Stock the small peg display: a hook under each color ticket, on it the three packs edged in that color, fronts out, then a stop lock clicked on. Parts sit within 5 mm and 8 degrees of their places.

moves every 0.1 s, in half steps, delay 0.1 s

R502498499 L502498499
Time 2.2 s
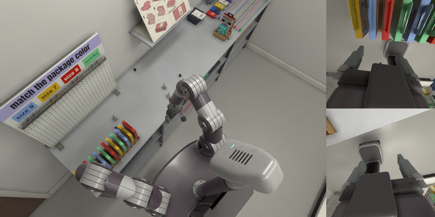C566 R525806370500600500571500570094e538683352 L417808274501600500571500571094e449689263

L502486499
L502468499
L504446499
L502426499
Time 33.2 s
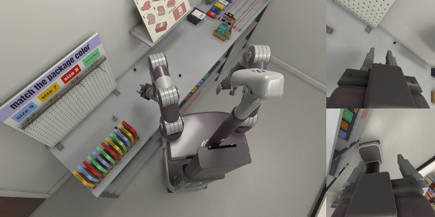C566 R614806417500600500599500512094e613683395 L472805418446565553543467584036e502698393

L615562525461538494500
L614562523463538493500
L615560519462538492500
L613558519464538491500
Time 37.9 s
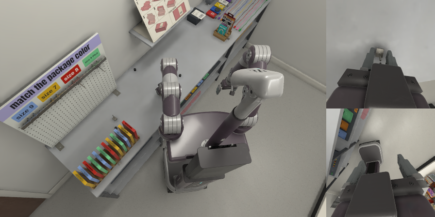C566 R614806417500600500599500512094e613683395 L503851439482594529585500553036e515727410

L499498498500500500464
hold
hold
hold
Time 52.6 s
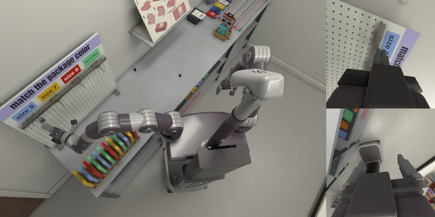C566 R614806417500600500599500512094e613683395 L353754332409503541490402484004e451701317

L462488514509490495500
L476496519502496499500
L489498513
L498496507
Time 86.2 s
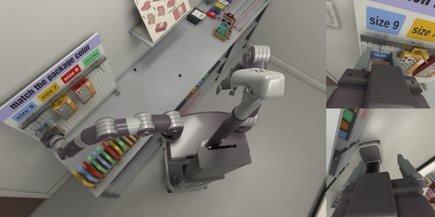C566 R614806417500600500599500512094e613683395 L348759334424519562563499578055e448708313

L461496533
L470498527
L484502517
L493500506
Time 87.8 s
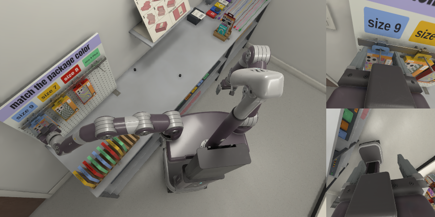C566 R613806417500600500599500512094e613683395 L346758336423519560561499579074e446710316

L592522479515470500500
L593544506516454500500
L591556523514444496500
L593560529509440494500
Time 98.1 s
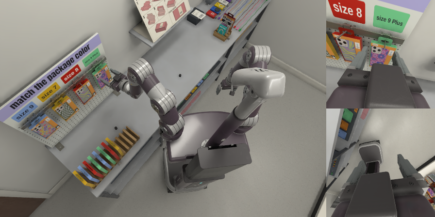C566 R614806417500600500599500512094e613683395 L424760412418520554554499584074e483681370

L503568387496440495500
L502568384497438497500
L505566381496438499500
L509566380496436499500
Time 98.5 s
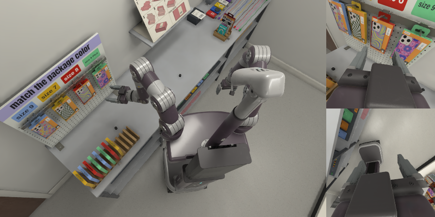C566 R614806417500600500599500512094e613683395 L426775389404524516516499599074e482691379

L515566380496436501500
L519564381497438503500
L524562382497436503500
L528562383499436502500
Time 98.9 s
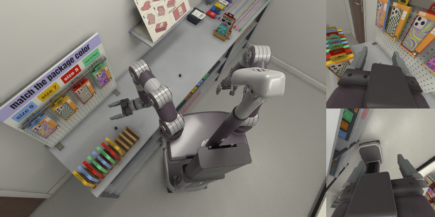C566 R614806417500600500599500512094e613683394 L429789363407523471471502596074e478707386

L530562388499438504500
L531560392497440505500
L521552409499452504500
L505538434501472502500
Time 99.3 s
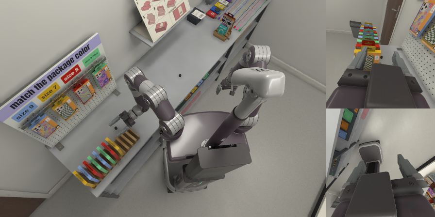C566 R614806417500600500599500512094e613683394 L435802339429519433432502573074e470723386

L495524460500486500500
L496514478
L497506490
hold
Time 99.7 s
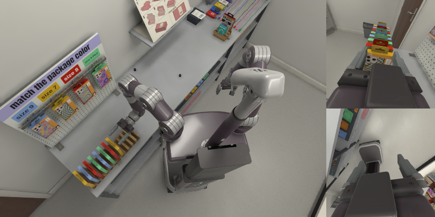C566 R614806417500600500599500512094e613683394 L434808329439518423422501563074e463729381

hold
hold
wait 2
L492496486
L484496473502500501500
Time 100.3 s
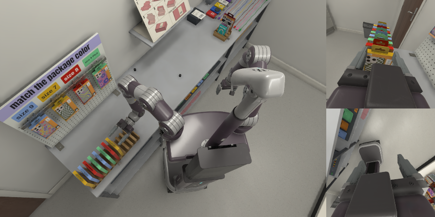C566 R614806417500600500599500512094e613683395 L434809329439518423422501563074e463730380

L484498473
L489498482
L494498491
hold
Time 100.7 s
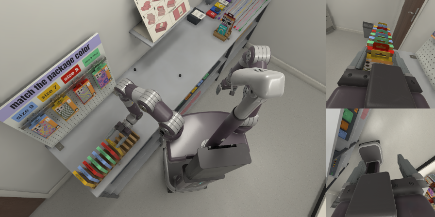C566 R614806417500600500599500512094e613683395 L431809324439519423422500563074e459729375

hold
L504498499500500500479
hold
hold
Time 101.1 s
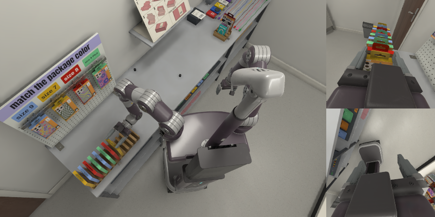C566 R614806417500600500599500512094e613683395 L431808324439519423422500563070e458729375

hold
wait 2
L501476498500500500497
L500450500
L493424506
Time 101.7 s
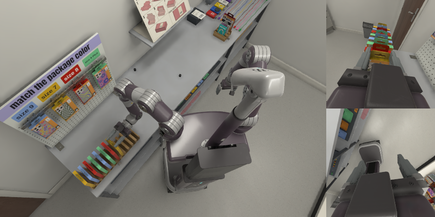C566 R614806417500600500599500512094e613683395 L431807324439519423422500563055e459727375

L481406513
L464402528
L447406541
L437410550
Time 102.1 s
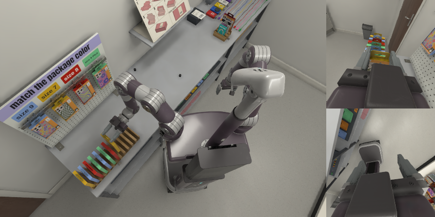C566 R614806417500600500599500512094e613683395 L426788328438519424422500563055e463708372

L432412554500504500500
L427418551501520502500
L425428545499538502500
L432452533499556502500
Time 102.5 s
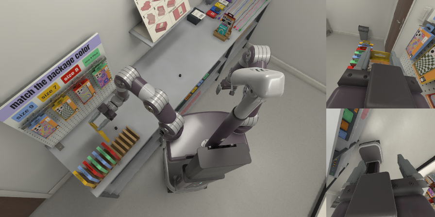C566 R614806417500600500599500512094e613683395 L410770340434520427426500567055e468693369

L444472523501568502500
L454484521501572502500
L458488522501574502500
L461490523500574500500
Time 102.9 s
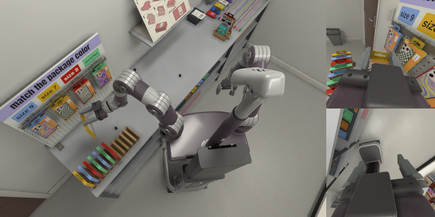C566 R614806417500600500599500512094e613683395 L396762346408518464464500593055e469686357

L465492522500574500500
L467492523500574500500
L471490522500574500500
L471490522500572500500
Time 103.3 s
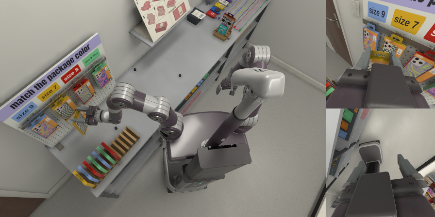C566 R614806417500600500599500512094e613683395 L387760351403518517517500598055e466684339

L471492522499568498500
L471496524499548496500
L471500524499524498500
L480500520500510500500
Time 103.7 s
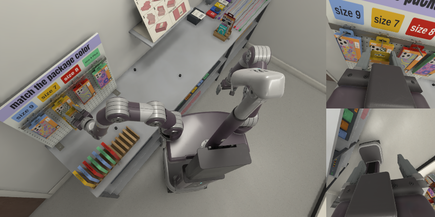C566 R614806417500600500599500512094e613683395 L380758357421518558559500581055e461687327

L493502512
L499500504
hold
hold
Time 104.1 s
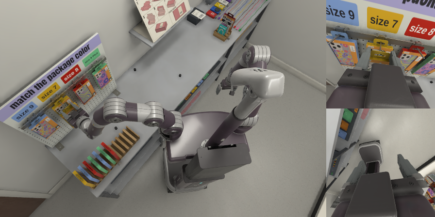C566 R614806417500600500599500512094e613683395 L376758360423518562563500578055e459689327

hold
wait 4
L504496499
hold
hold
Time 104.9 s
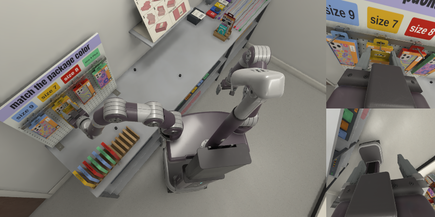C566 R614806417500600500599500512094e613683395 L376758360423518562563500578055e459689327

hold
L495498505501500498500
L487498514
L480498518499498498500
L477498521
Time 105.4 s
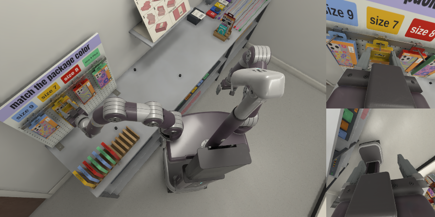C566 R614806417500600500599500512094e613683395 L374758362424519562563498578055e458690328

L473496524
L473498524
L479500516
L490502509
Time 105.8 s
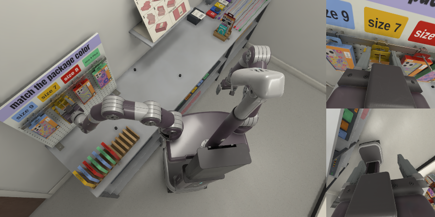C566 R614806417500600500599500512094e613683395 L367759367423520561562499578055e456692332

L499500502
hold
hold
hold
L502500499500500500519
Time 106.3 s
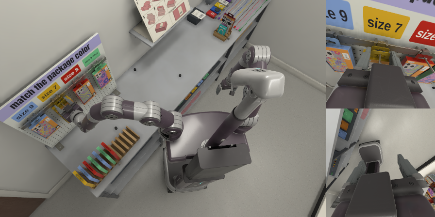C566 R614806417500600500599500512094e613683395 L367759368423519561562499579055e455693333

hold
L504498499
hold
L505496495
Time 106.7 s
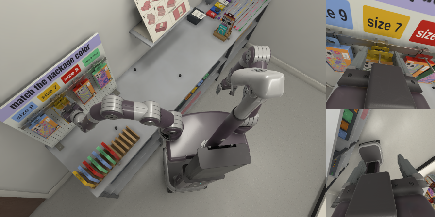C566 R614806417500600500599500512094e613683395 L367759368423520561562499578074e455694333

L521494484
L541492468500498500500
L563500450504486499500
L577518440508470498500
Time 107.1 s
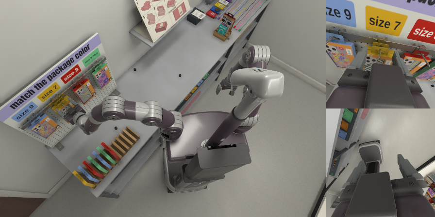C566 R613806417500600500599500512094e613683395 L372759363422520559560498580074e457691331

L575546447509450495500
L568570454508434492500
Re499500498 L571582456504428491500e485532575
L578584452497426490500
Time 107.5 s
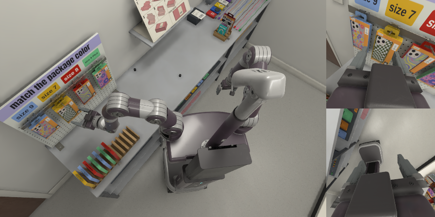C566 R614806417500600500599500511094e613683395 L389770352406521526524491597074e461690334

L587584447494424491500
L597578445493424496500
L607572444489424499500
L611570443488424501500
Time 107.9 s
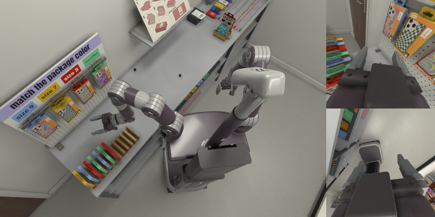C566 R614806417500600500599500512094e613683394 L408788341408526472470495595074e458702355

L606572440488426503500
L595572437491434505500
L559560441495454504500
L521546449497472503500
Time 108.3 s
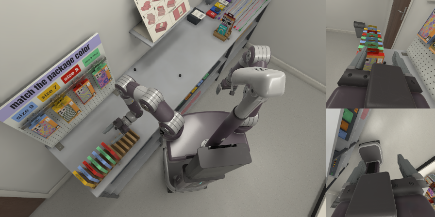C566 R614806417500600500599500512094e613683394 L428803328432519429428501569074e461721375

L503528464
L499512482500496500500
L500504494
hold
